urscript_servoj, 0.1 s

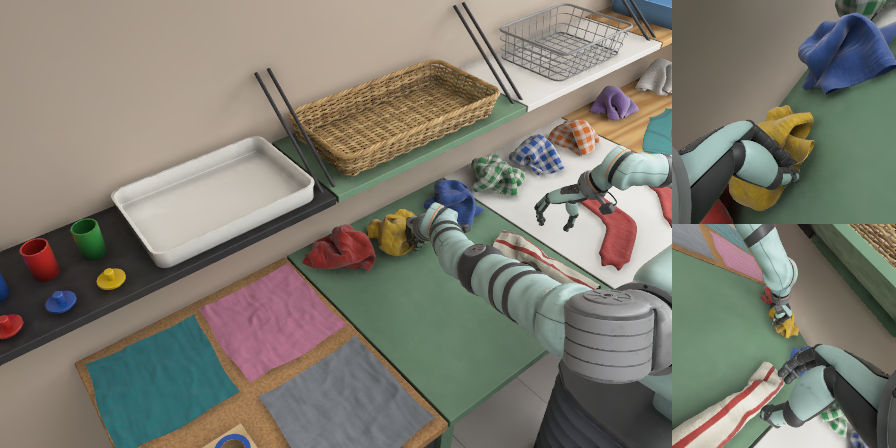R joints 31 61 -33 130 67 -83 61, 431 -199 143, 0 0 -100, 91 42 0, 41, tips 12 13 105, 18 66 105, 4 66 106. L joints 73 3 -66 23 47 -36 52, 679 -3 15, 12 -3 -99, -97 21 -12, 0, tips 12 -29 105, 16 -40 105, 5 -42 107. Torso joints 238. Base. Camera -129 776 1028, 63 -43 -65, -58 -81 -4
servoj([0.5419, 1.0682, -0.5686, 2.2680, 1.1766, -1.4469, 1.0653]) # right
rq_move(126) # right
set_thumb([0.012, 0.013, 0.105]) # right
set_index([0.018, 0.066, 0.105]) # right
set_middle([0.004, 0.066, 0.106]) # right
servoj([1.2781, 0.0478, -1.1463, 0.4001, 0.8268, -0.6323, 0.8997]) # left
rq_move(255) # left
set_thumb([0.012, -0.029, 0.105]) # left
set_index([0.016, -0.040, 0.105]) # left
set_middle([0.005, -0.042, 0.107]) # left
set_torso([0.238])
set_base([0.000, 0.000, 0.0000])

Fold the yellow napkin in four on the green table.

servoj([0.5434, 1.0675, -0.5693, 2.2685, 1.1771, -1.4489, 1.0670]) # right
rq_move(125) # right
set_thumb([0.013, 0.013, 0.105]) # right
set_index([0.018, 0.065, 0.105]) # right
servoj([1.2515, 0.1112, -1.1532, 0.5409, 0.7901, -0.6973, 0.9807]) # left
set_thumb([0.014, -0.050, 0.097]) # left
set_index([0.016, -0.028, 0.099]) # left
set_middle([0.004, -0.034, 0.102]) # left
set_base([0.000, 0.000, -0.0001])
